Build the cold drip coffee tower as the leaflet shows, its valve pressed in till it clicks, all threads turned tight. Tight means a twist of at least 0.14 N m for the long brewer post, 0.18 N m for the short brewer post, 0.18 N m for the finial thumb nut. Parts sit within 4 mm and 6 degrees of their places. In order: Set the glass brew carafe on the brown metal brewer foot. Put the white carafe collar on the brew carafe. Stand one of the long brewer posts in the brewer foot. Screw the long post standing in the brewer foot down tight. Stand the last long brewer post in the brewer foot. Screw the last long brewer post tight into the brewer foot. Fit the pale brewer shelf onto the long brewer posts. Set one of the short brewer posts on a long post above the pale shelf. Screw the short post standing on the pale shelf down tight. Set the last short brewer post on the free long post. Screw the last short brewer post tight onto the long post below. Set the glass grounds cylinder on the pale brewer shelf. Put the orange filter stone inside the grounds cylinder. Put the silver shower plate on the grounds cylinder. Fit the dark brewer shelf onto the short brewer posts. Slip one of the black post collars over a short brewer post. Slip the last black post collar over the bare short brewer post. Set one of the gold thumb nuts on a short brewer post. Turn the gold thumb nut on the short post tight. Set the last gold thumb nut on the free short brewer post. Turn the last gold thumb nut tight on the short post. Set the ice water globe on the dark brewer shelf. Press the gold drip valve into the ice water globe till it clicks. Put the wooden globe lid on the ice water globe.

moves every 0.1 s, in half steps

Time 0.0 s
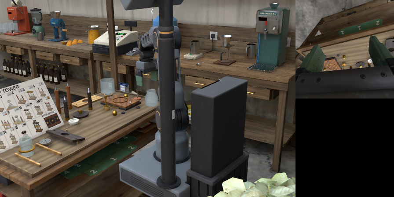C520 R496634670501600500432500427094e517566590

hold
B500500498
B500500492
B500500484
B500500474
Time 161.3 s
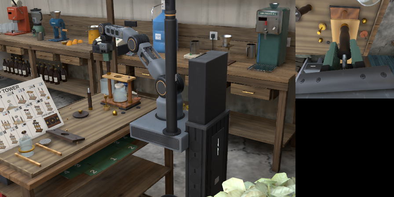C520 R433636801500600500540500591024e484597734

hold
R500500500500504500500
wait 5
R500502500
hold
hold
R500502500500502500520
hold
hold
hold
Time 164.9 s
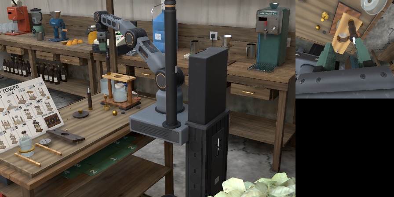C520 R427618794500600500498500600044e481589733

R462544456500418500500
R466550462499418502500
R471550466499416502500
R472550469500416500500
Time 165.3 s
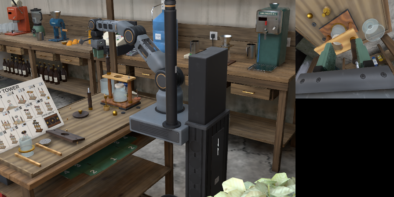C520 R420628786499600500440500580044e480585727

R474548469502416501500
R474550469500416500500
R476550470500418500500
R474552469500418500500
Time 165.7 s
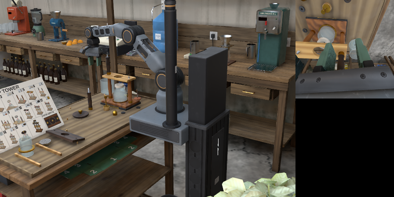C520 R414639780500600500405500531044e478584724

R474552469501416503500
R474554469499416502500
R472558469500416500500
R472562469502416501500
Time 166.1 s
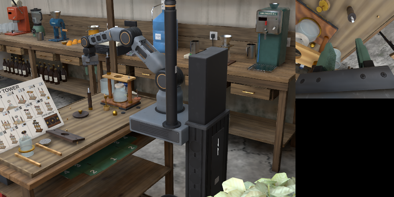C520 R409650774500600499402500478044e474586722

R473568467502420501500
R476572470500426500500
R481562479500446500500
R489546489500466500500
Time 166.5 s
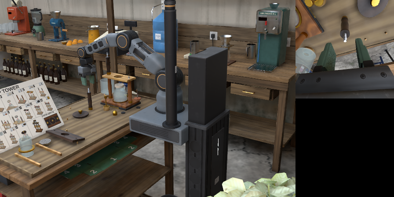C520 R404665768500600500428500430044e470590721

R498522495500484500500
hold
hold
hold
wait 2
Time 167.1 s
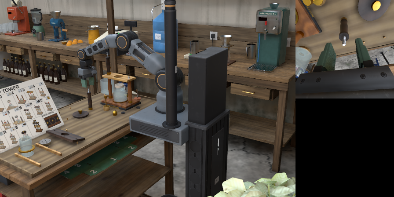C520 R403667767500600500431500427044e469591721

R499510502
R499524502
R499546502502500501500
R501560503
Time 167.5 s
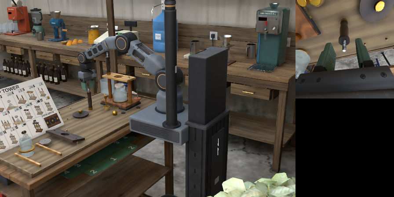C520 R403674768500600500431500427044e468593722

R501558503
R501546503
R500530500
R500516500
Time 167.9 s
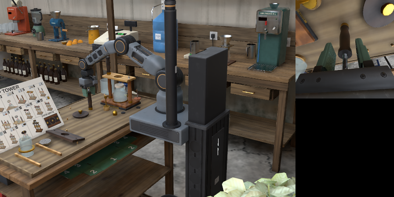C520 R403682768500600500431500427044e466597724

R500506500
R500502500
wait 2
R500500500500500500460
R500500500500500500460
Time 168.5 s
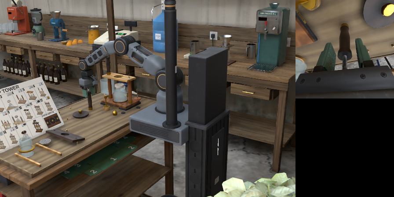C520 R403683768500600500431500427044e466597724

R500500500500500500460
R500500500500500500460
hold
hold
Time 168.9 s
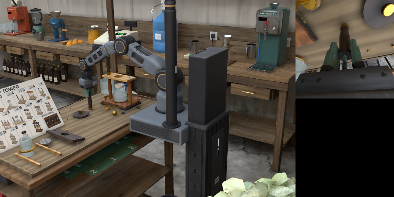C520 R403683768500600500431500427024e466597724

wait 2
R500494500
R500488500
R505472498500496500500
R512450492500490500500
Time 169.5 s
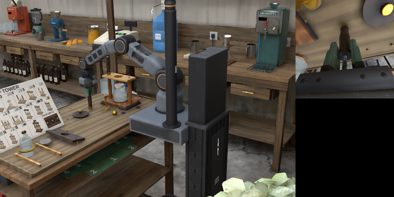C520 R404680768500600500432500427024e467596723

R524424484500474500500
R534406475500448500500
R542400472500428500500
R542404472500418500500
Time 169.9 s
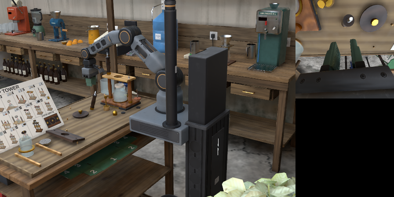C520 R409665764499600501454500411025e475582718

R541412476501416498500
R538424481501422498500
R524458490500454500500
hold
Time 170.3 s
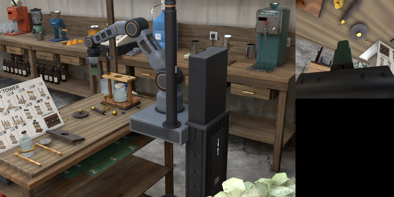C520 R418647759499600501510501401000e484572712

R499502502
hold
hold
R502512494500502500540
